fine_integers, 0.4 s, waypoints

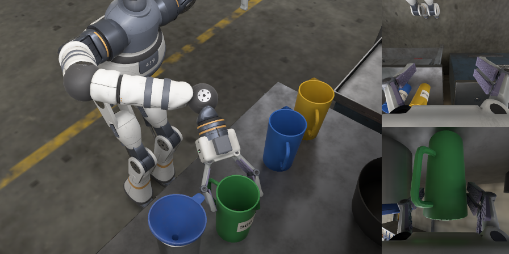R 657 -302 111, 74 -41 -54, 48 88 0, 91. L 341 221 230, 0 0 -100, 0 100 0, 120. Camera 867 -682 831, -44 50 -75, 76 65 -1
65687,-30222,11060,5353,20842,-2994,9110,34070,22091,23029,-4,31411,-12,11999

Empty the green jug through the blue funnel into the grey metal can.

65902,-30352,10880,5388,20872,-2906,9661,34180,22034,23084,-10,31409,1,12000
